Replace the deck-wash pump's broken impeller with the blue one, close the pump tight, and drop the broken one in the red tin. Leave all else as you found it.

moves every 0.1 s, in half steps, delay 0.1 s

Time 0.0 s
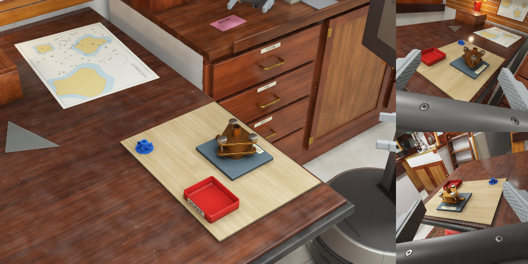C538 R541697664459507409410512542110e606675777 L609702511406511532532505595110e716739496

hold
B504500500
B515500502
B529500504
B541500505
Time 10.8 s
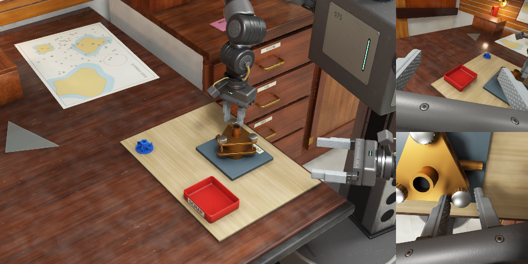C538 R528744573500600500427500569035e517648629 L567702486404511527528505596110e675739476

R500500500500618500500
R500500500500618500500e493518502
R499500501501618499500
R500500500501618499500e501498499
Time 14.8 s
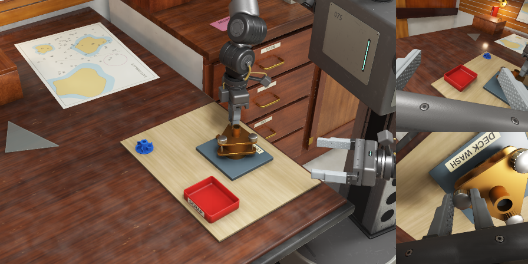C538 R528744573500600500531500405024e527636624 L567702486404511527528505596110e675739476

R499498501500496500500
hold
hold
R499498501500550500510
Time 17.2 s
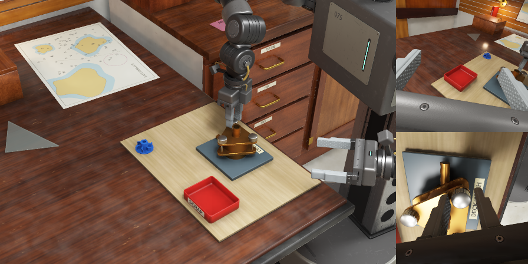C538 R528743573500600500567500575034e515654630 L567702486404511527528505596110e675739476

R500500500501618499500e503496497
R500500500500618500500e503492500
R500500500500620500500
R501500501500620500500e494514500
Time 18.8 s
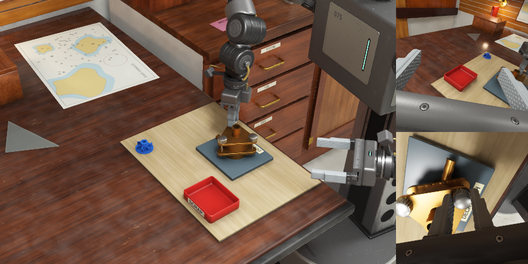C538 R528743573500600500524500597024e521643627 L567702486404511527528505596110e675739476

R503500503500382500500e518476495
R503500503500382500500
R503500503500382500500
R503500503500380500500
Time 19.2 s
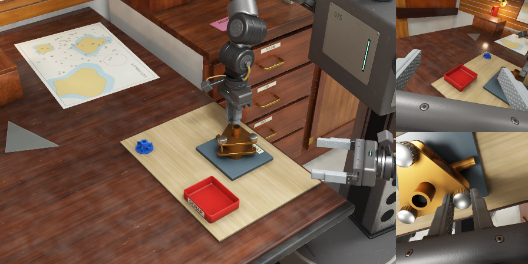C538 R528743573500600500441500580024e525638625 L567702486404511527528505596110e675739476

R502500504500380500500e506492500
R502500504500382500500e497500503
R502500504500380500500e497500503
R502500504500382500500e499500501
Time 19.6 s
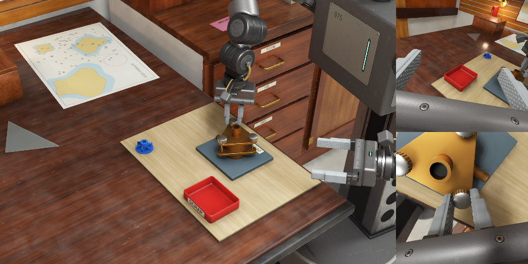C538 R528743573500600500400500505024e526637625 L567702486404511527528505596110e675739476

R502500504500382500500e497500503
R502500504500382500500
R499500504500380500500e500498503
R499500504500380500500
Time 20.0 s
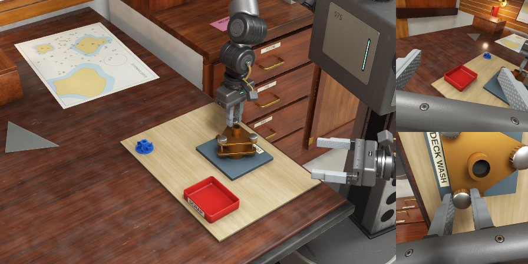C538 R528743573500600500434500425024e527636624 L567702486404511527528505596110e675739476

R499500504500384500500e496504504
R499500504499382501500
R500500503499396501511
R500500503500480500500
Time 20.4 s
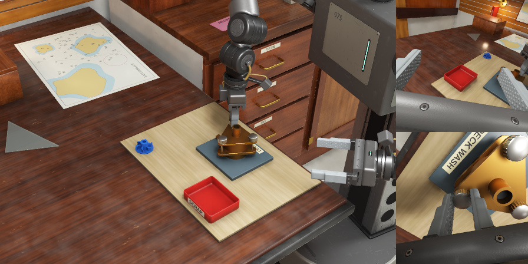C538 R528743573500600500515500401024e527636625 L567702486404511527528505596110e675739476

R499498501500568500500
R497500500500610500500
R499500499500618500500
R500500500500618500500
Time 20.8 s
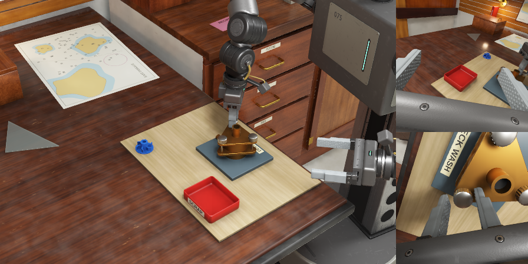C538 R528743573500600500468500405035e525638626 L567702486404511527528505596110e675739476

R501500501500620500500e485516508
R501500501500620500500
R500500500500620500500
R500500500500618500500
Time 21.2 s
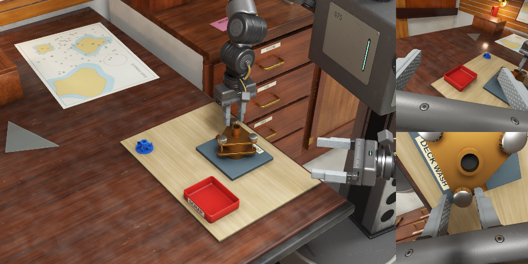C538 R528743573500600500406500465035e521642627 L567702486404511527528505596110e675739476

R500500500500618500500
R500500500500618500500
R500500500500618500500e489518503
R500500500500620500500
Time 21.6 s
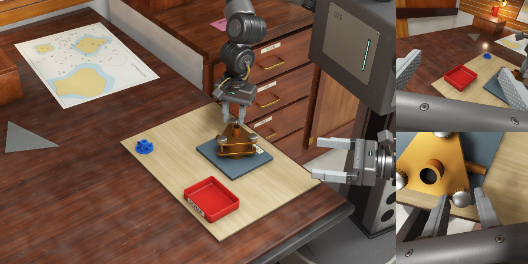C538 R528743573500600500414500550035e518648629 L567702486404511527528505596110e675739476

R500500500500618500500
R500500500501620499500
R500500500501618499500e493518502
R500500500500618500500e499504501
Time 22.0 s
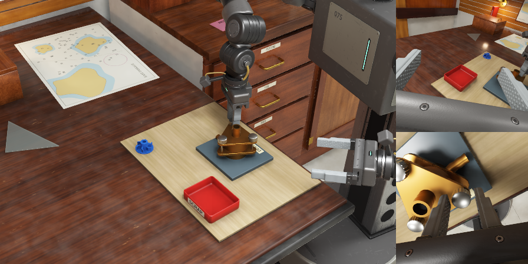C538 R528743573500600500485500599035e515652629 L567702486404511527528505596110e675739476

R501500501500620500500e503494500
R501498501500616500500
R500500500500618500500e501498499
R497502500501620499500
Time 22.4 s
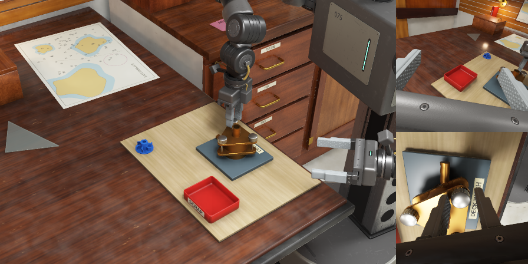C538 R528743573500600500566500575035e515653630 L567702486404511527528505596110e675739476

R500500500501620499500e500500500
R501500501500618500500e503494500
R501498501500616500500
R500498500500618500500e494514500
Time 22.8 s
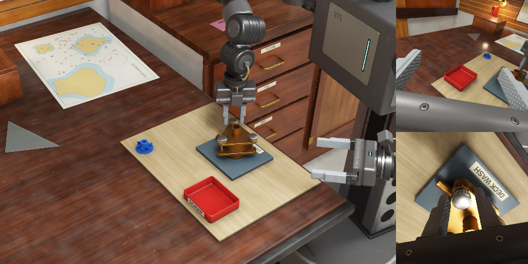C538 R528743573500600500600500495035e515653629 L567702486404511527528505596110e675739476

R497500500500612500500e501498499
R500502500500570500500
R501500501500524500500e503492500
hold
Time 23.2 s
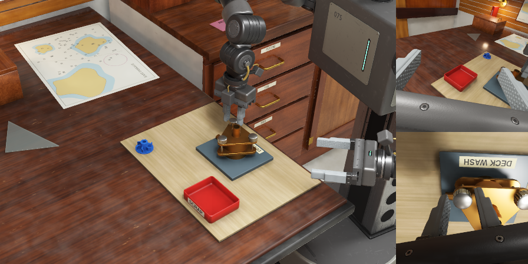C538 R528743573500600500577500437035e515653629 L567702486404511527528505596110e675739476

hold
R500500500500450500480
R500500500500402500500
R500498500500382500500e511476497
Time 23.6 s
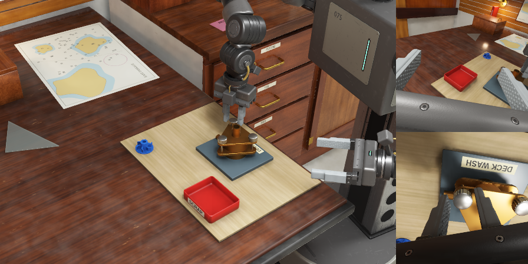C538 R528743573500600500590500457028e515652629 L567702486404511527528505596110e675739476

R500500500500380500500
R501500501500380500500
R501500501500382500500e515476495
R501500501500380500500
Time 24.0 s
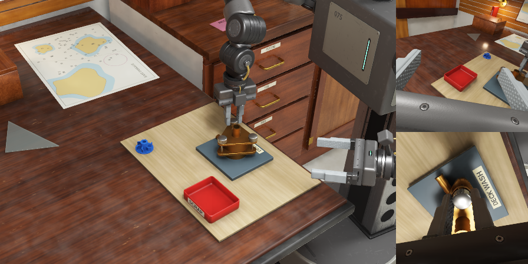C538 R528743573500600500591500542025e517648629 L567702486404511527528505596110e675739476

R501500501500382500500
R501500501500382500500e517476494
R501500501500380500500
R503500503499380501500
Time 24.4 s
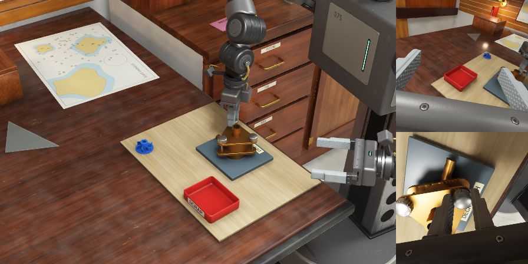C538 R528743573500600500524500597025e521643627 L567702486404511527528505596110e675739476

R503500503499382501500
R503500503500380500500e519476491
R503500503500382500500
R503500503500380500500e508488497
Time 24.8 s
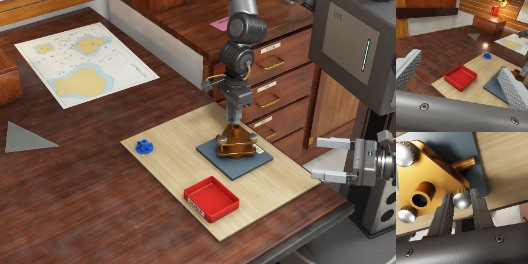C538 R528743573500600500441500581025e525638626 L567702486404511527528505596110e675739476

R502500504500380500500
R502500504500382500500e503496500
R502500504500380500500e499502501
R502500504500382500500e499502501
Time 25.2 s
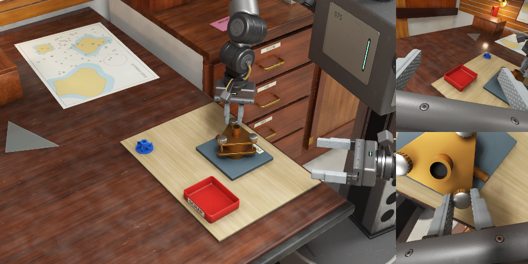C538 R528743573500600500400500504025e526636625 L567702486404511527528505596110e675739476

R502500504500382500500e500500500
R502500504501382501500e499502501
R499500504501380501500e499502501
R499500504500382500500
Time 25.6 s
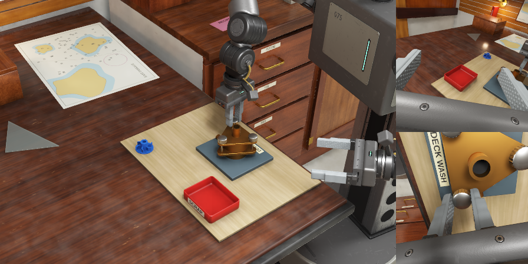C538 R528743573500600500433500426025e526636625 L567702486404511527528505596110e675739476

R499500504500380500500e500498500
R500500503499380501500
R500500503499398501510
R500500503500482500500
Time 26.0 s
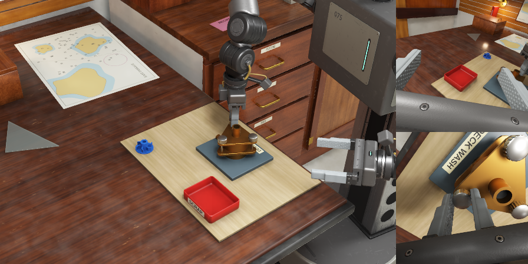C538 R528743573500600500515500401025e527636625 L567702486404511527528505596110e675739476

R499498501500570500500
R497500500500610500500
R500500500500620500500
R500500500500620500500
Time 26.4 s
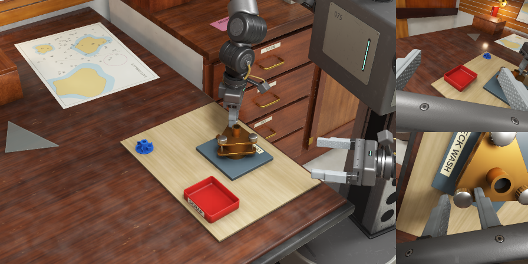C538 R528743573500600500468500405035e525637626 L567702486404511527528505596110e675739476

R500500500500622500500
R500500500500620500500e487518505
R500500500500620500500
R500500500500622500500
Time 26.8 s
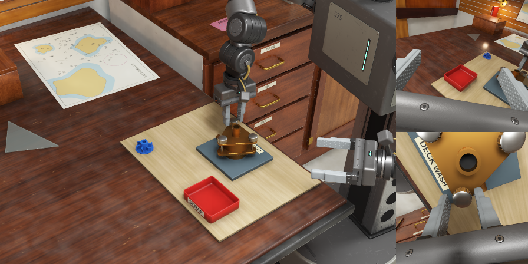C538 R528743573500600500406500467035e521642627 L567702486404511527528505596110e675739476

R500500500500620500500
R500500500501622499500
R500500500501620499500e490518502
R500500500500620500500
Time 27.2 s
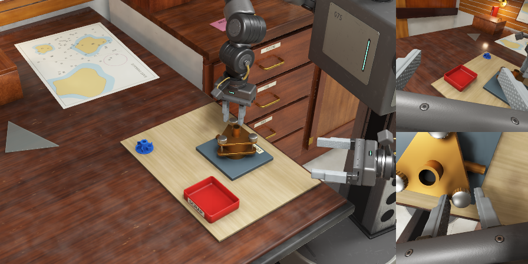C538 R528743573500600500415500553035e518648629 L567702486404511527528505596110e675739476

R500500500500620500500
R501500501500620500500
R500500500500620500500e492520500
R500500500501620499500e501502496
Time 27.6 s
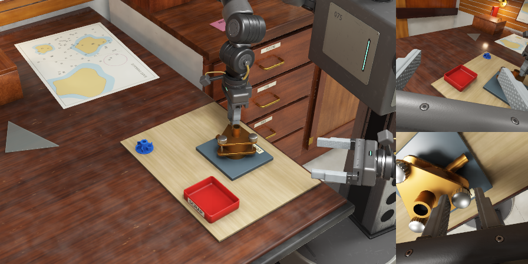C538 R528743573500600500488500599035e515652630 L567702486404511527528505596110e675739476

R500500500501620499500e503496497
R501498501500620500500
R501500501500620500500e501498499
R499500501501620499500
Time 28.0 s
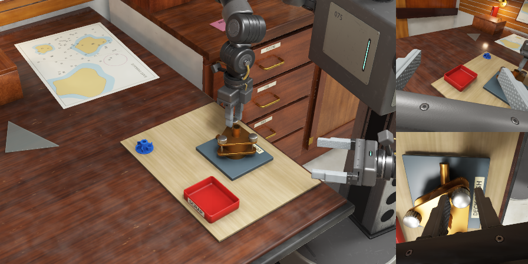C538 R528743573500600500571500570035e515653630 L567702486404511527528505596110e675739476

R500500500501620499500e503496497
R500500500500620500500e504494498
R500500500500604500481
R500500500500522500500
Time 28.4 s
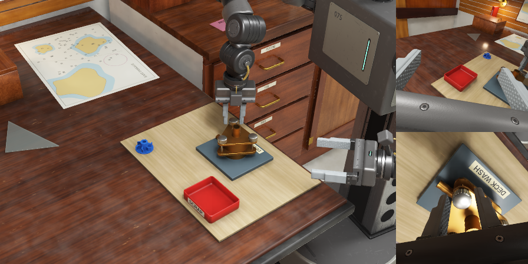C538 R528743573500600500599500490035e515652629 L567702486404511527528505596110e675739476

R499500501500430500500
R500498500500388500500e511474497
R501498501500380500500
R501498501500380500500
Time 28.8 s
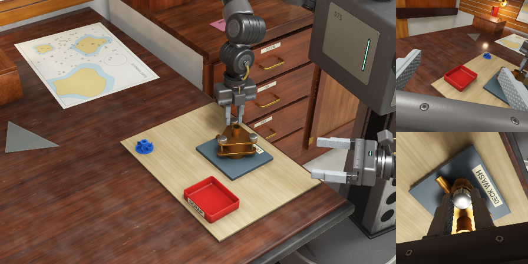C538 R528743573500600500593500537025e516651629 L567702486404511527528505596110e675739476

R501498501500380500500e514474496
R501496501499380501500
R501496501499378501500
R501496501500380500500e517474496
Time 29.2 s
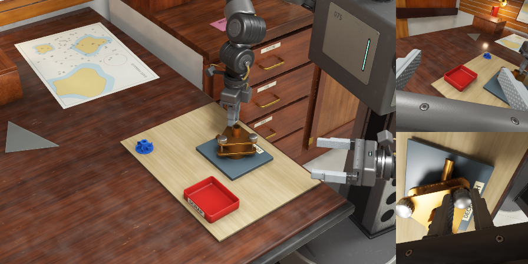C538 R528743573500600500529500596025e519646628 L567702486404511527528505596110e675739476

R501496501500380500500
R501494501499380501500
R501494501499378501500
R502494504500380500500e520472493
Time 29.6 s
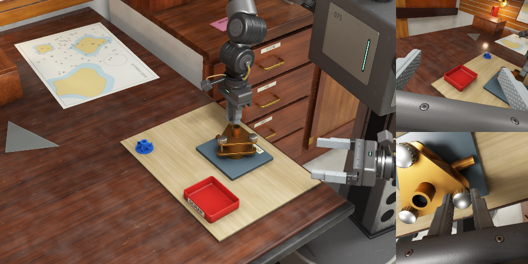C538 R528743573500600500443500582025e522641627 L567702486404511527528505596110e675739476

R502494504500380500500
R502494504500380500500
R500494503500380500500e510488498
R500494503500382500500
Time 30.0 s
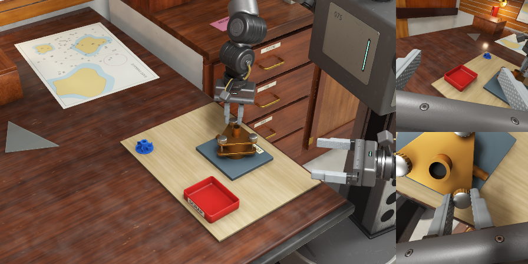C538 R528743573500600500400500507025e526637625 L567702486404511527528505596110e675739476

R500494503500378500500e500496503
R500494503499380501500
R500494503500378500500e502496504
R500496503500378500500
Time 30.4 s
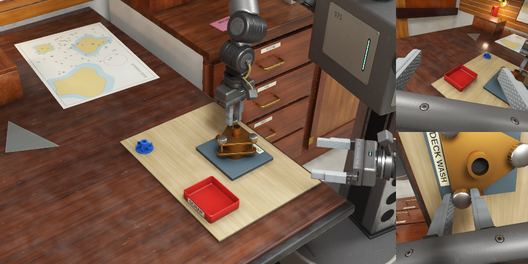C538 R528742573500600500432500427025e527636625 L567702486404511527528505596110e675739476

R500500500500380500500
R500500500500380500500
R501500501500388500500
R501498501500430500500
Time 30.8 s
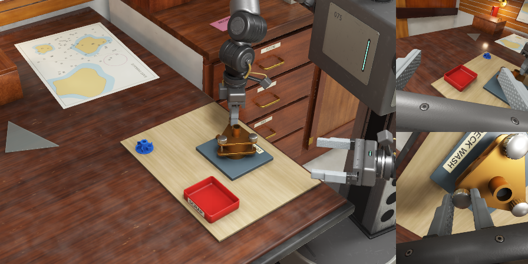C538 R528742573500600500515500401025e529633624 L567702486404511527528505596110e675739476

hold
R499500499500496500500
hold
hold
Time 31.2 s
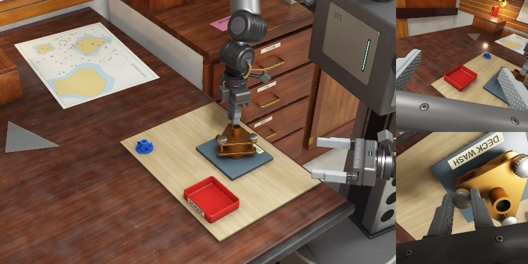C538 R528742573500600500535500406025e531632623 L567702486404511527528505596110e675739476

R501486501500522500500
R499474504500546500500
R492470517500570500500
R483476533500588500500
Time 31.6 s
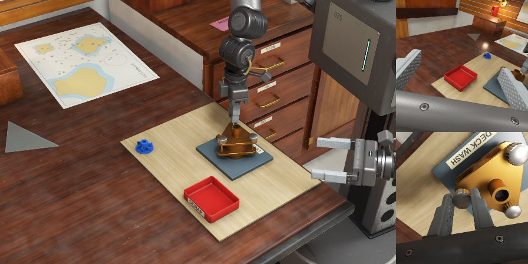C538 R528739574500600500513500401025e530631625 L567702486404511527528505596110e675739476

R475488545500596500500
R471496555500602500500
R472500558500602500500
R469502558500602500500e470508557
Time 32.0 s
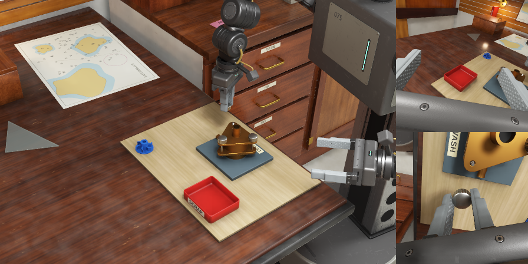C538 R522736584500600500444500417025e524632636 L567702486404511527528505596110e675739476

R473510551500602500500e474512547
R479518543501602499500e475522539
R483528533501602499500e473530530
R486536525501604501500e474536520
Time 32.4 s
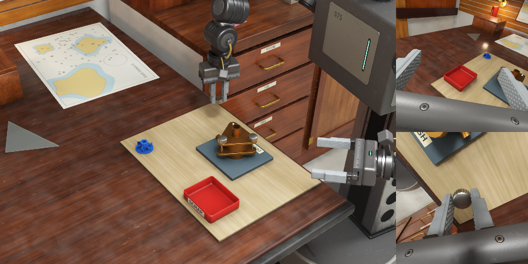C538 R517739594500600500402500479025e518635647 L567702486404511527528505596110e675739476

R491548516501602501500e473544506
R498556509500602500500e474552498
R499560501500602500500e476554494
R500562500500598500500e478556491
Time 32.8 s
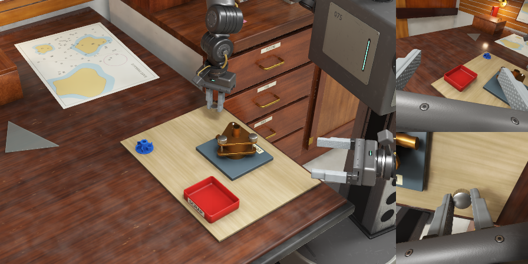C538 R515750597500600500415500553025e512644649 L567702486404511527528505596110e675739476

R500554500500584500500e481550491
R500540500500564500500e487538494
R501524501500536500500
R501514501
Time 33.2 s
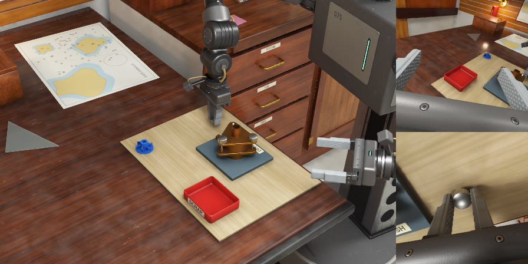C538 R515761597500600500457500590025e508655647 L567702486404511527528505596110e675739476

R500506500500502500500
R501502499500500500510
hold
R501500501
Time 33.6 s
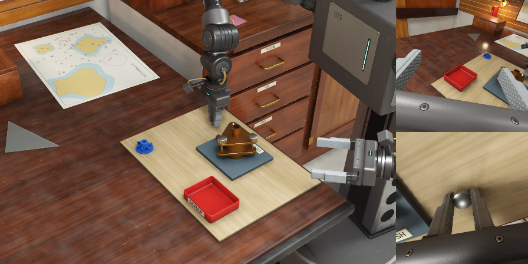C538 R515762597500600500459500591025e508657647 L567702486404511527528505596110e675739476

hold
hold
hold
R500478500500524500500
R500454500500550500500
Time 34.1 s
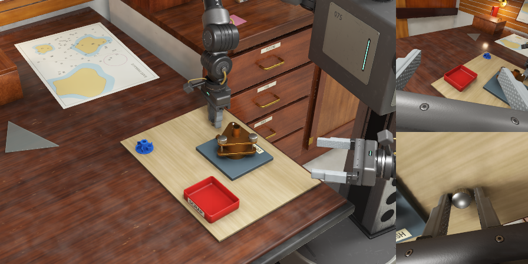C538 R515762597500600500459500591035e508657647 L567702486404511527528505596110e675739476

R500430500500570500500
R500418500500584500500e515452519
R500414497500592500500e518450519
R501418493500596500500e518456513
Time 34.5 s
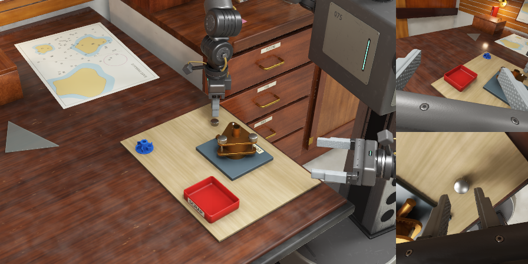C538 R515749597500600500506500600035e509649651 L567702486404511527528505596110e675739476

R502432477501594499500e515470495
R502448462501594499500e514480472
R504470439501594499500e513496450
R505484420500596500500e515508430
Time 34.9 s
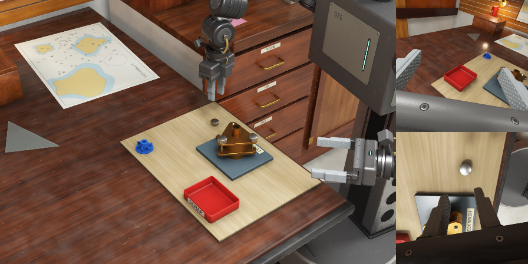C538 R516734593500600500570500572035e513642650 L567702486404511527528505596110e675739476

R508494410500594500500
R510498406500592500500e527512411
R508502405500594500500e537508406
R507502406500594500500e540514412
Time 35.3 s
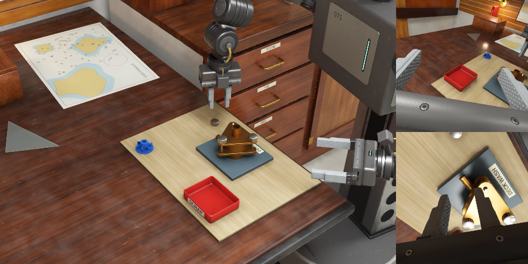C538 R517731574500600500600500508035e517644633 L567702486404511527528505596110e675739476

R507506415500592500500e541516419
R505514429499586501500e534524433
R504522457499568501500e514530458
R501530484499546501500e496532483
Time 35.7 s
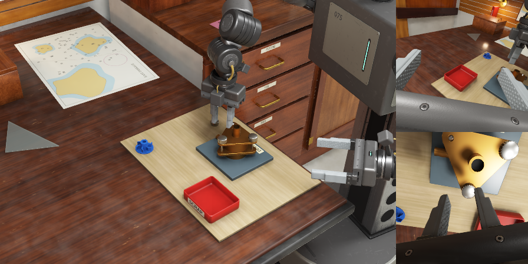C538 R519733555500600500583500444035e526648615 L567702486404511527528505596110e675739476

R499520499499524501500e493518499
hold
hold
hold
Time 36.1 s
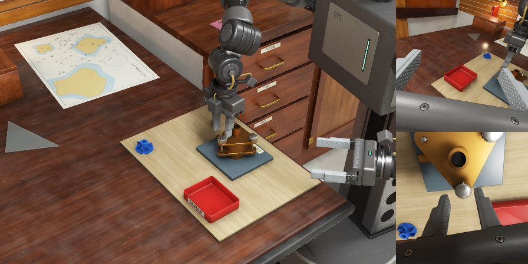C538 R519737553500600500568500427035e525652613 L566702486404511527528505596110e675739476

R500514500
R500528500
R500534500
R500528500
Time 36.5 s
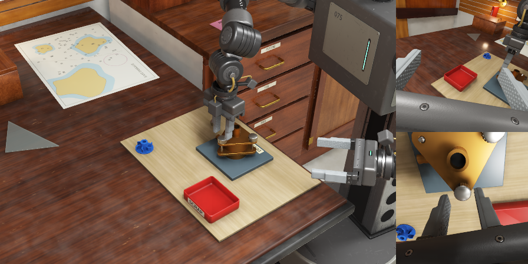C538 R519740553500600500568500427035e525654613 L567702486404511527528505596110e675739476

R501516501499500499500
R501506501
R500500500
R500500500500500500481
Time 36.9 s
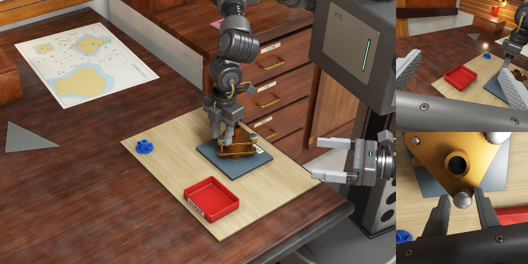C538 R519744553500600500568500427035e524657613 L567702486404511527528505596110e675739476

hold
hold
hold
hold
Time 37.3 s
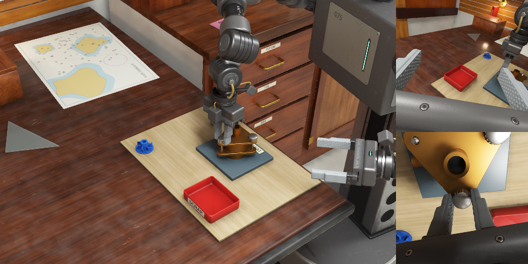C538 R519744553500600500568500427025e524657613 L567702486404511527528505596110e675739476

hold
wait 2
R499498501500452500500
R499498501500404500500e514472497
R501498501501384501500
